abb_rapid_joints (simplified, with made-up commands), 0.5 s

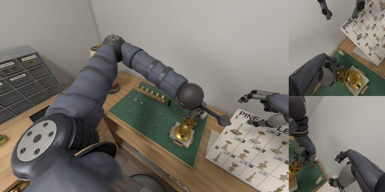R joints 64 57 -51 129 63 -49 27, 504 -95 327, 36 36 -86, 61 61 50, 59, tips 15 10 125, 24 83 125, 7 84 125, -10 40 66, -22 39 59. L joints 104 32 -104 127 58 -75 89, 458 45 208, 0 0 -100, -98 21 0, 1, tips 1 -35 123, 30 -59 125, 7 -44 70, -10 -42 62, -21 -41 56. Torso joints 658. Base. Camera 113 51 612, 55 44 -71, 63 -78 0
T_ROB_R: MoveAbsJ [64.4,57.4,-50.7,128.6,63.1,-49.3,27.1], v10, fine, tool0;
T_ROB_R: g_MoveTo 58.6;
T_ROB_R: Set_thumb [15.5,9.8,124.6];
T_ROB_R: Set_index [23.7,83.1,125.4];
T_ROB_R: Set_middle [6.6,83.5,125.5];
T_ROB_R: Set_ring [-10.0,40.0,66.0];
T_ROB_R: Set_little [-21.5,39.1,59.2];
T_ROB_L: MoveAbsJ [104.1,32.4,-103.6,126.8,58.1,-74.8,89.2], v10, fine, tool0;
T_ROB_L: g_MoveTo 1.4;
T_ROB_L: Set_thumb [1.1,-35.2,123.4];
T_ROB_L: Set_index [29.6,-58.8,124.8];
T_ROB_L: Set_middle [6.7,-44.3,70.1];
T_ROB_L: Set_ring [-10.0,-41.6,62.4];
T_ROB_L: Set_little [-21.3,-40.8,55.7];
Set_torso [658.0];
Set_base [0.0,0.0,0.0];

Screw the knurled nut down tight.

T_ROB_R: g_MoveTo 58.4;
T_ROB_R: Set_thumb [15.6,10.4,124.5];
T_ROB_R: Set_index [23.6,82.6,125.4];
T_ROB_R: Set_middle [6.6,83.0,125.5];
T_ROB_R: Set_ring [-10.0,40.0,65.9];
T_ROB_R: Set_little [-21.3,39.1,59.2];
T_ROB_L: MoveAbsJ [104.0,32.4,-103.7,126.7,57.9,-74.7,89.2], v10, fine, tool0;
T_ROB_L: g_MoveTo 17.8;
T_ROB_L: Set_thumb [11.6,-23.6,123.6];
T_ROB_L: Set_index [18.1,-70.0,124.9];
T_ROB_L: Set_middle [6.6,-44.3,70.2];
T_ROB_L: Set_ring [-10.0,-41.5,62.1];
T_ROB_L: Set_little [-21.4,-40.8,55.2];
Set_base [0.1,0.0,0.0];
